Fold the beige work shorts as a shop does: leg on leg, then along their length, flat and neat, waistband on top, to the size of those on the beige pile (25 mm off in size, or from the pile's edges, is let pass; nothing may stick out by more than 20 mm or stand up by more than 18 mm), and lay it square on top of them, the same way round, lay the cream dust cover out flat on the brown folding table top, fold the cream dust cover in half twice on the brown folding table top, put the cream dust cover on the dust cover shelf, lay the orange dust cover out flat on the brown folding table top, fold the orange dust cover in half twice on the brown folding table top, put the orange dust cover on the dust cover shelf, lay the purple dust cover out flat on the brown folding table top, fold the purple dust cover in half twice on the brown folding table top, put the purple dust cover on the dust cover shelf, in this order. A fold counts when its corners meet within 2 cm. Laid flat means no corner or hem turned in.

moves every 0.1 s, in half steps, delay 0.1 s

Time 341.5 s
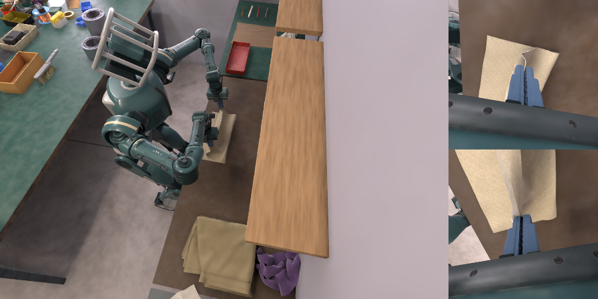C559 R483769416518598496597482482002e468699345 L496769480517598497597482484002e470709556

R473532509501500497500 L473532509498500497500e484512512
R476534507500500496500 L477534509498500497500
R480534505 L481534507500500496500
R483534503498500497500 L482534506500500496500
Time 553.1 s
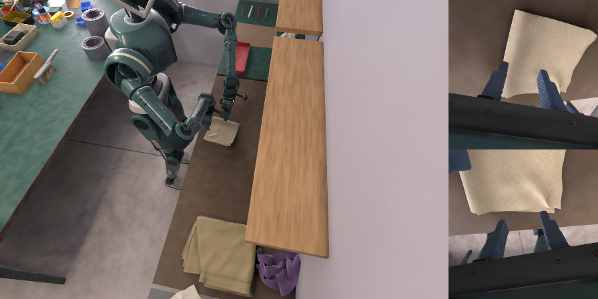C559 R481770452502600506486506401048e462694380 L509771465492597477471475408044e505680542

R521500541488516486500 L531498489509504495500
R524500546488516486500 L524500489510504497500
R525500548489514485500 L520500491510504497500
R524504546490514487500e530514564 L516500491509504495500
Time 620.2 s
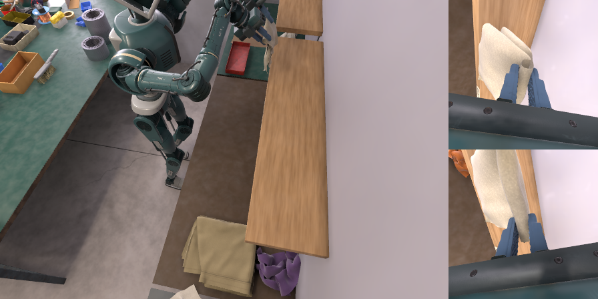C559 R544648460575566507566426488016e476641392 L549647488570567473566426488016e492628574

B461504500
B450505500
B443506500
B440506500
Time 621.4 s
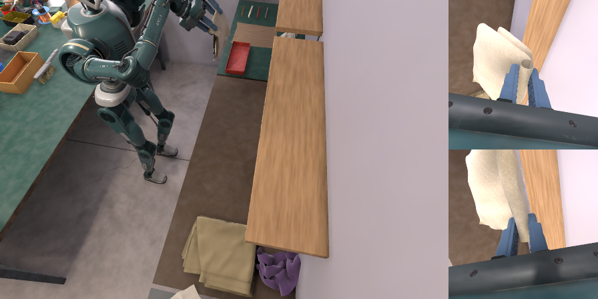C559 R492647475575565506566426488016e427641406 L497647502570566473566426488016e443628588

hold
hold
hold
hold
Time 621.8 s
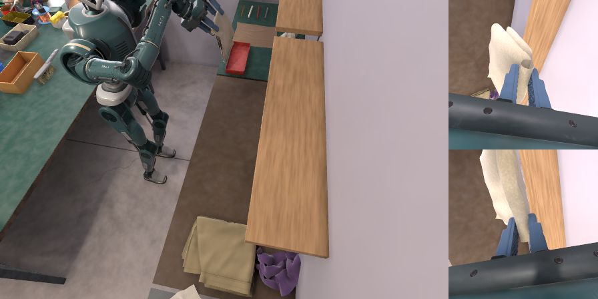C559 R493647475575566507566426488016e427641406 L498647502570566473566426488016e443628588

hold
hold
R500502500 L500502500
R500514500e500514500 L500514500e500514500
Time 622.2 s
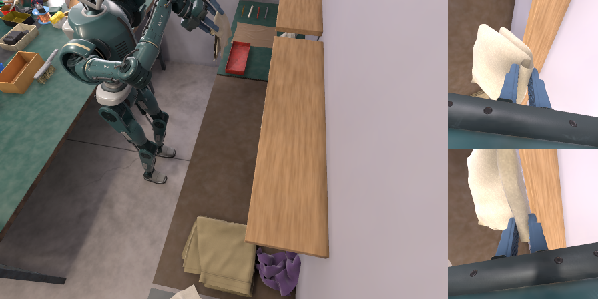C559 R493647475575566507566426488016e427641406 L498647502570566473566426488016e443628588

R500530500e500530500 L500530500e500530500
R500542500e500542500 L500542500e500540500
R500550500e501546497 L500550500e501546502
R500550500e501546497 L500550500e501546502
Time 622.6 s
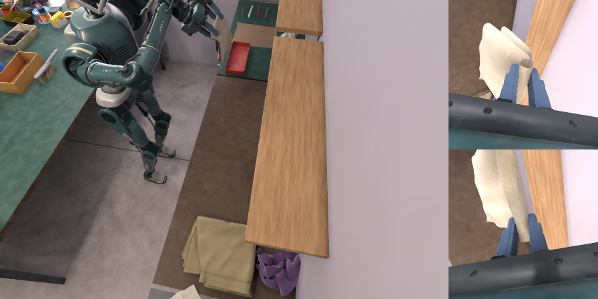C559 R493655475575566507566426488016e427649406 L498654502570566473566426488016e443636588

R502546499e500544500 L500546500e501544502
R500540500e500542500 L500540500e500542500
R500540500e500540500 L500540500e500540500
R500538500e500540500 L500538500e500538500
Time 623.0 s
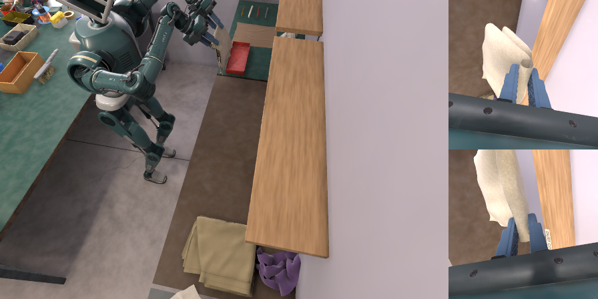C559 R493665475575566507566426488016e427659406 L498664502570566473566426488016e443645588

R500536500e500538500 L500536500e500538500
R500536500e500536500 L500536500e500538500
R500538500e500536500 L500538500e500538500
R500534500e498536501 L500534500e499536498
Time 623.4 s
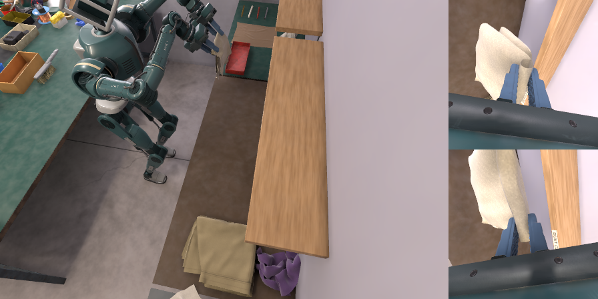C559 R493673475575566507566426488016e427667406 L498673502570566473566426488016e443654588

R500522500e499528503 L500522500e496530498
hold
hold
hold
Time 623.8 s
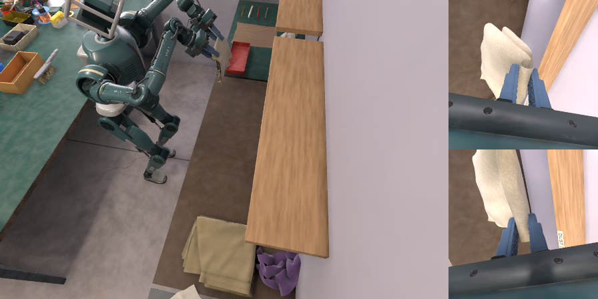C559 R494677475575566507566426488016e427670406 L498676502570566473566426488016e443657588

hold
hold
hold
hold
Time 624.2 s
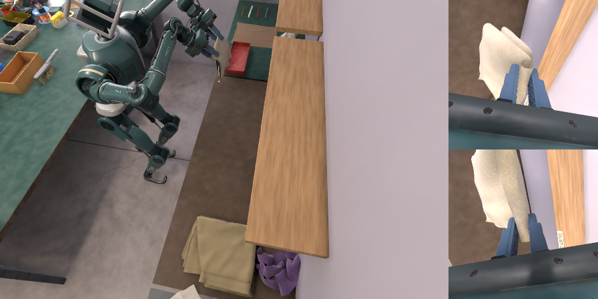C559 R493677475575566507566426488016e427670406 L498677502570566473566426488016e443657588

R507514496 L507514496
R516532491 L517532493
R525550488499500498500 L525550488499500498500
R530560485500500496500 L530562485
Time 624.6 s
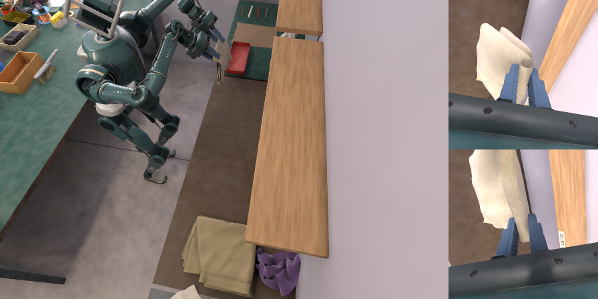C559 R496682473575566506566426488016e428674405 L501681501570566473566426488016e445660587

R534566483 L532566484500500496500
R536566482501500497500 L534566483
R536568482 L534566483498500497500e517524486
R537566483500500496500 L535566484498500497500
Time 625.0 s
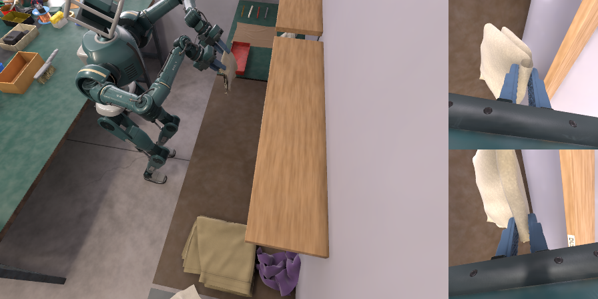C559 R503696470577564507564424488016e428683402 L508696497571565473564424488016e449666584

R537566483 L535564484
R537566483500498496500 L537564483501500497500
R537566483500498496500 L539564484500500496500
R539562484500500496500 L540564486499500494500
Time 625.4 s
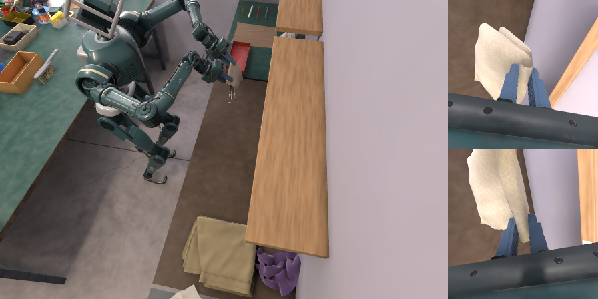C559 R511710467578562507562422489016e428692401 L516710494573563473563423489016e453673580

R544560488500500496500e504528507 L541562488
R547558489499500494500e507526512 L545560490498500497500
R547556489499500494500e509526516 L548558491499500494500
R547554489499500494500 L548556491499500494500
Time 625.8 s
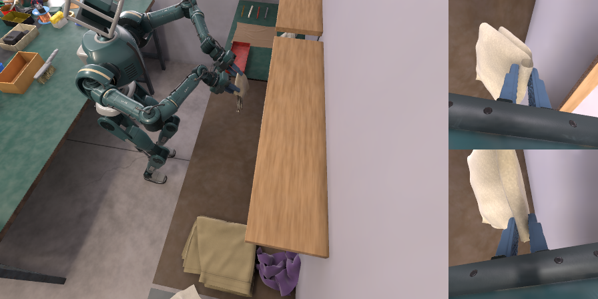C559 R521724464581559506559420489016e429698403 L526723492575560473560421489016e457682575

R545550490499500494500 L545548490499500494500
R540540493499500494500 L539540491499500494500e508524477
R532528495 L531528494499500494500e505514481
R523516496500500496500 L526514497
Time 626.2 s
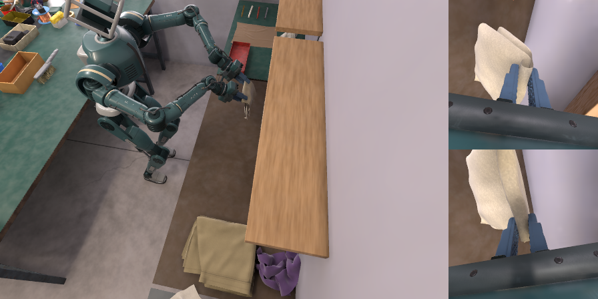C559 R531734462583556506556418490016e431703407 L536733490578557472556418490016e459687570

R512506497 L513506499499500498500
hold
hold
hold
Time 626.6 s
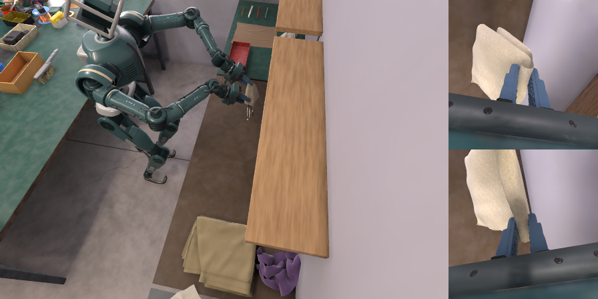C559 R533735462584554506554417490016e431704408 L538735490578556472555417490016e459688569

hold
L502500499
R502498499 L502498499
hold
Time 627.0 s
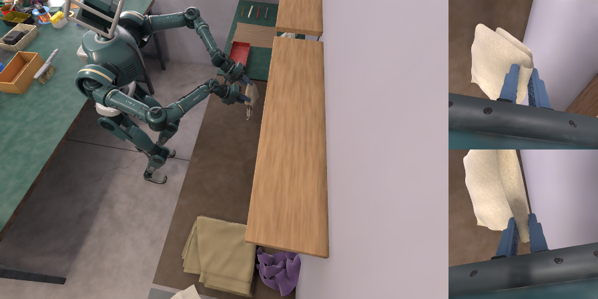C559 R533735462584554506555417490016e431704408 L538735489578556472555417490016e459688569

hold
hold
hold
hold
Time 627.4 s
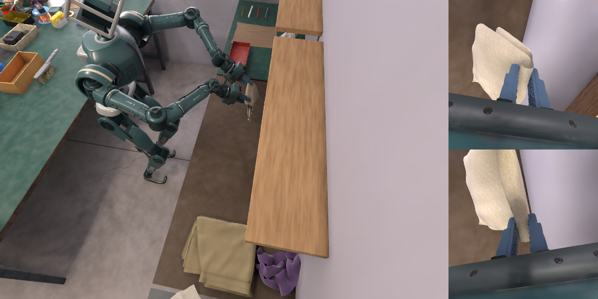C559 R533735462584554506554417490016e431704408 L538734489578556472555417490016e459688569

hold
hold
hold
hold
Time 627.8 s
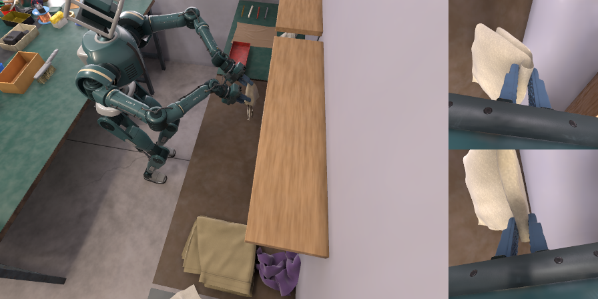C559 R533735462584554506554417490016e431704408 L538734489578556472555417490016e459688569

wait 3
R500510500 L501510502
R501520502 L501520502
R499532503 L501532502
R498538501 L499540503
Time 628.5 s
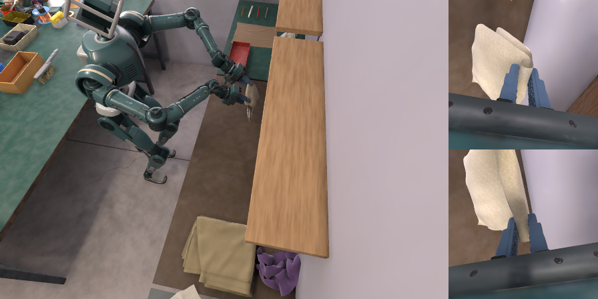C559 R533738462584554506555417490016e431706409 L538737490578556472555417491016e459690569

R496540500 L497546502
R490542503 L493544504502502499500
R480536505 L482536506
R471530505 L472530507500500500500
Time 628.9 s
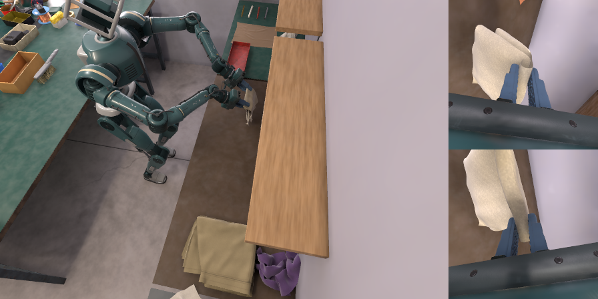C559 R532747463584554506555417490016e430711408 L537747490578556472555417489016e459696570

R465522507 L465524507
R462520506 L460520507
R460516507 L459516510
R458514508 L458514508e495504519
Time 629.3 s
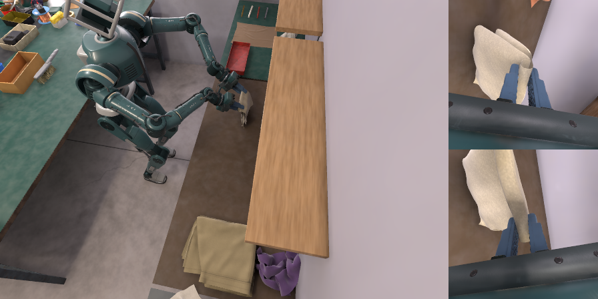C559 R524751464584554506554417490016e427715404 L529752492578555472555417490016e458699574

R458512508 L458514508e495500519
R458512508 L458512508
R462510506 L463510508
R467508507 L467506507
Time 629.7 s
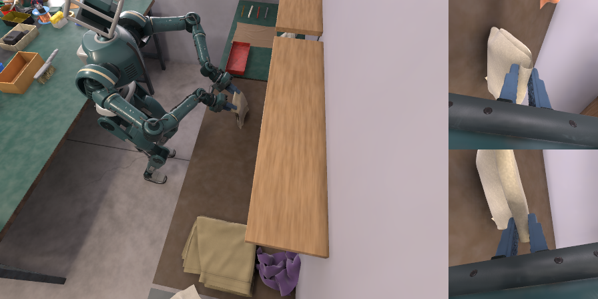C559 R515754465584554506554417490016e424717401 L520754493578556472555417490016e457700578

R475508505 L475506505
R483504503e499494494 L483504503
Re500494496
hold
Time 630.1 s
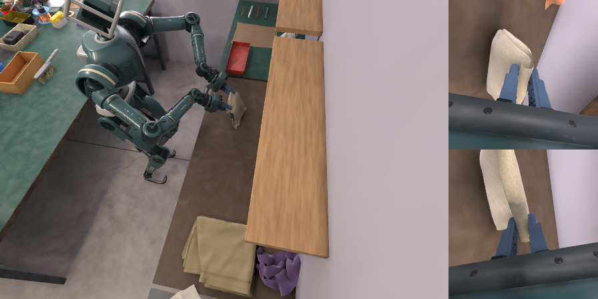C559 R510755466584554506554417490016e423717400 L515755494578556472555417490016e456701579

R500502500 L500500500
hold
hold
hold
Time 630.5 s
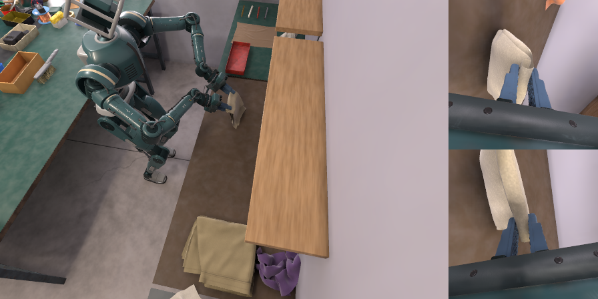C559 R510755466584554506554417490016e423717400 L515755494578555472555417490016e456701579

hold
hold
hold
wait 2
R500492500e500490500 L500492500e501488497
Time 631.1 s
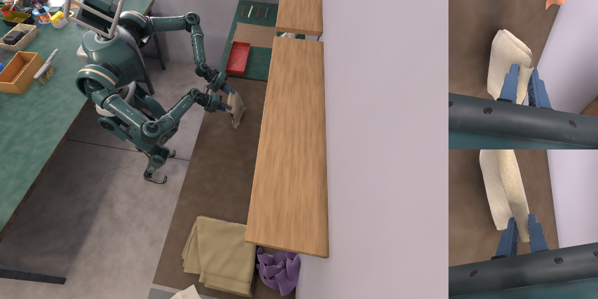C559 R510755466584554506555417490016e423717400 L515755494578556472555417490016e456701579

R500476500e500474500 L500476500e501472497
R500460500e500458500 L500460500e502458499
R498450501e502452499 L500450500e500452500
R500446500e502452499 L500446500e501452502
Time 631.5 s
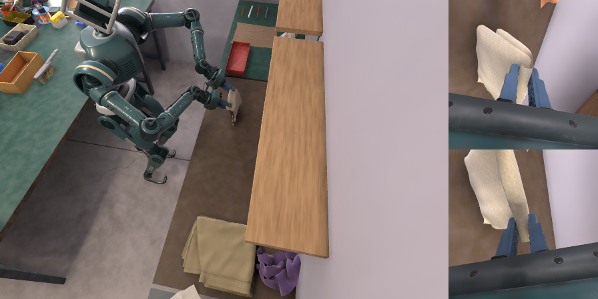C559 R510747466584554506554417490016e423709400 L515748494578556472555417490016e456692579

R499452498e500458500 L500452500e500456500
R500460500e500458500 L500460500e500460500
R500470500e499464503 L500470500e501466497
L500486500
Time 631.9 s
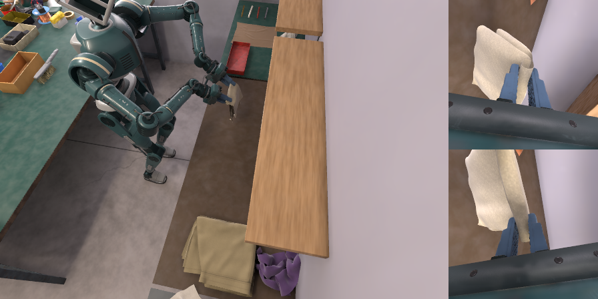C559 R510737466584554506554417490016e423700400 L515738494578556472555417490016e456683579

hold
R500502500
hold
hold
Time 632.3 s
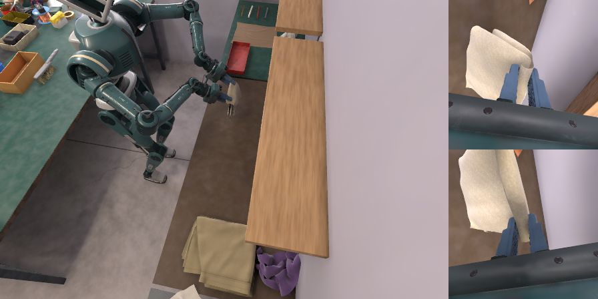C559 R510738466584554506555417490016e423700400 L515738494578556472555417490016e456683579

hold
B501499500
B506494500
B513487500
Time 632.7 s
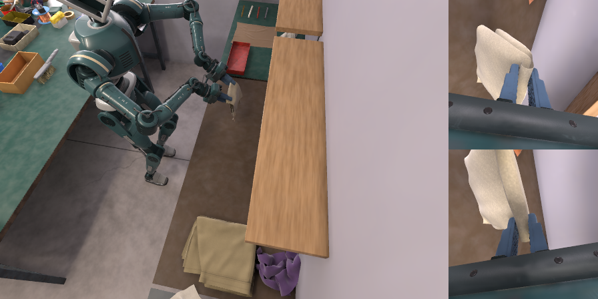C559 R511737465584554506554417490016e424700399 L516738493578555472555417490016e457683578

B520479501
B525473501
B528470501
B528470501
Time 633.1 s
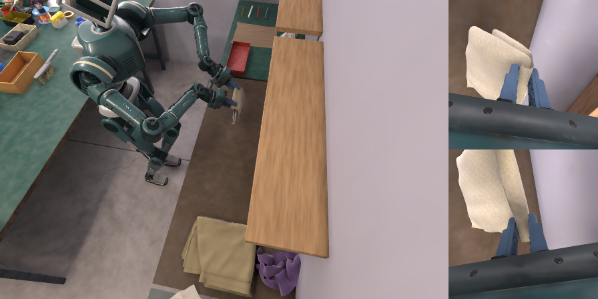C559 R520738451584554506555417490016e432700386 L525738479578556472555417490016e465683566

B526472501
B522476501
B516483501
B509491501
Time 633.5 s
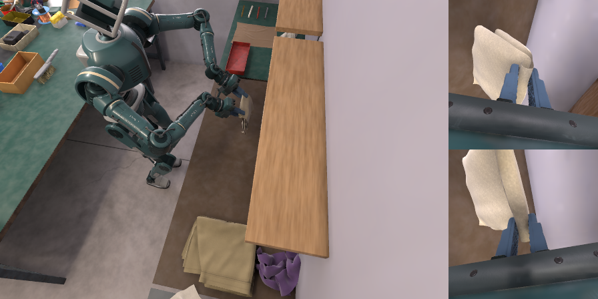C559 R527738440584554507555417490016e440700374 L532738469578556472555417490016e472683554

hold
hold
hold
hold
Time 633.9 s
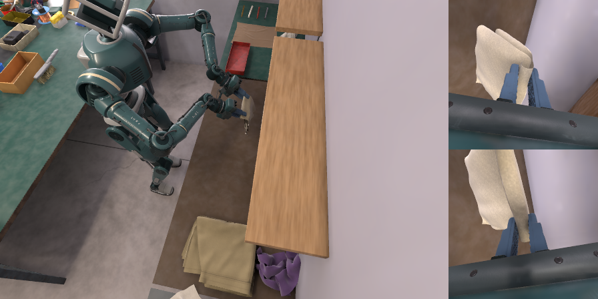C559 R527738441584554506555417490016e441700374 L532738469578555472555417490016e473683554

hold
hold
hold
hold
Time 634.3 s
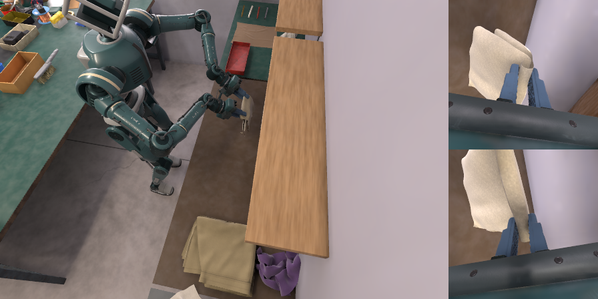C559 R527738441584554506555417490016e441700374 L532738469578556472555417490016e473683554

R486500499502506503500 L492500498502506503500
R471500498504512507500 L482498497504512507500
R455498498504520511500 L474496494504518511500
R445498497506524515500 L466498490506524515500
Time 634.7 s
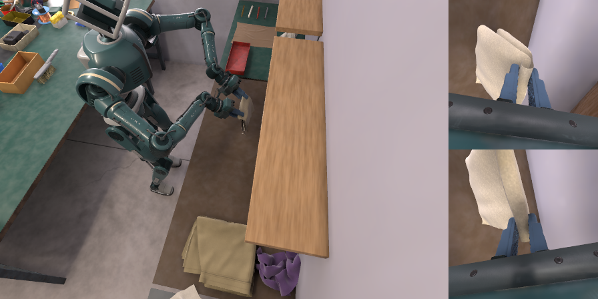C559 R521738440581558501558420483016e441701374 L529738468573560467558420484016e472680556

R440498496506526515500 L462498487506526515500
R439498494505528516500 L462496483506528515500
R439498494506528518500 L464496482507528517500
R441500495507528517500e505502509 L464498482507526517500
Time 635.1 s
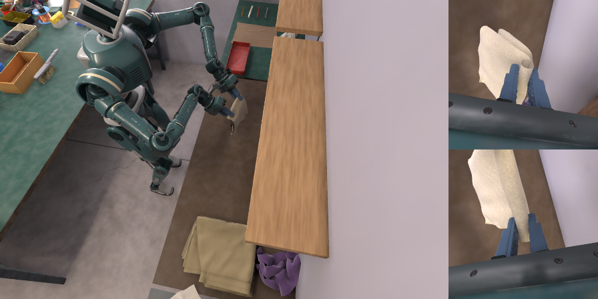C559 R508737439573568488562428468016e441702375 L521737465558570457562429468015e472674557

R443502494507528517500 L465500479507526517500
R443500494506528515500 L466500478509528516506
R448500493510528513500 L469500479510528513500
R452500493510528510500 L471500478510528510506e504468475
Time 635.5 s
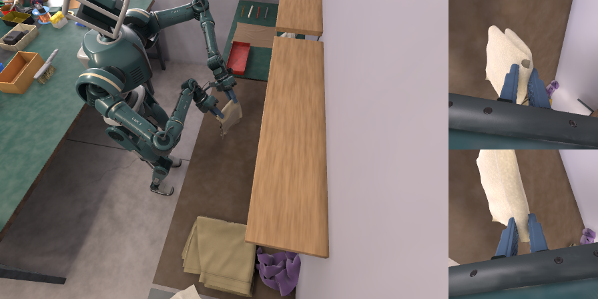C559 R496737437561576479560437451016e441704377 L514737460540578452561438451015e472667554

R453500495510528510500 L472500475512528509500e505474469
R453500495512528509500 L475498473512528509500e506482466
R452500493512528509500e500502500 L474500471512528509500
R454500492512528509500e502488496 L473500469512528509500
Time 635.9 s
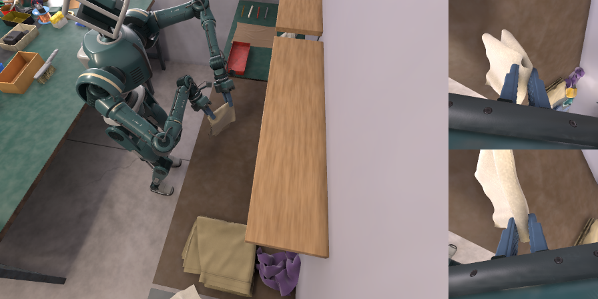C559 R486737436551582474552447434016e441707378 L508737454524584452553447433015e474663547

R456498491512528509500e503486498 L471500466512528509500
R458500492510528510500e502488492 L474498467512528509500
R461500493510528510500e503486494 L475500468512528509500
R464500493512530509500e500490493 L475500468511528507500
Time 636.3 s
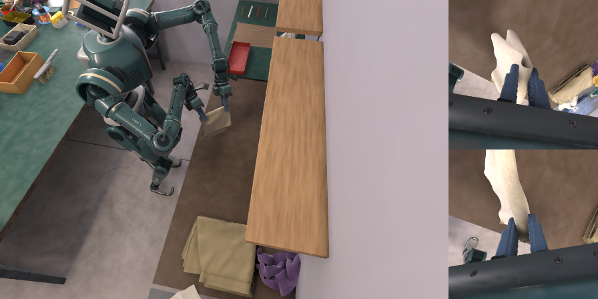C559 R476737434539588472540456419016e441703377 L502737447508590457540458419015e476665539

R467502491511530507500e498494492 L476502466510528506500
R470502492512528505500e496490489 L477502465512528505500
R472502491514528504500e493484481 L476502463512530505500
R471504489513530502500e493484481 L477502460513530502500
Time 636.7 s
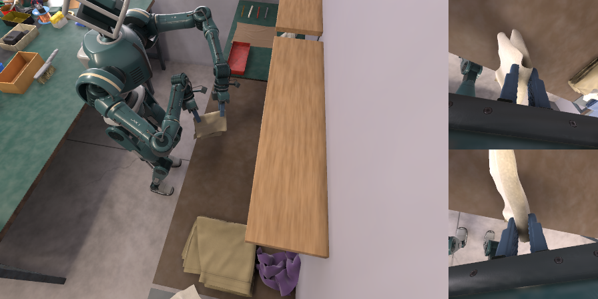C559 R470737432529592473522466409016e440701374 L497737439495593464523466409015e477667528

R471504489513530502500e492486482 L477504460512530500500
R475504489513528502506e490482478 L480504461512528500500
R478504490513528502500e489484481 L480506461512528500500
R480506489510530501500e491482480 L480506461512528500500
